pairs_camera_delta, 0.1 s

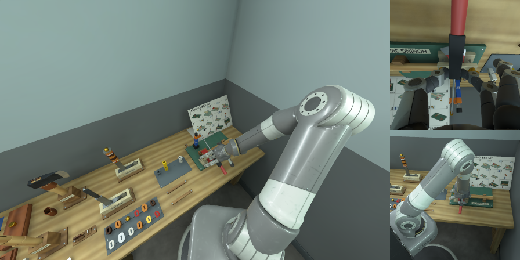R 136 179 914, -29 34 89, -84 36 -41, 20, tips 0 -24 175, 30 94 176, 0 19 178, -30 96 176. Base. Camera 917, 0 -68 -73

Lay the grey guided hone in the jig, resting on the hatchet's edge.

position x=+2 y=+10 z=+9 rotation rx=+0.9 ry=+0.0 rz=-0.9 grip=-15 thumb thumb_x=+0 thumb_y=+20 thumb_z=-8 index index_x=+0 index_y=+0 index_z=+0 middle middle_x=+0 middle_y=-31 middle_z=-15 ring ring_x=+0 ring_y=+0 ring_z=+0 | base forward=+0 left=+0 turn_left=+0.0
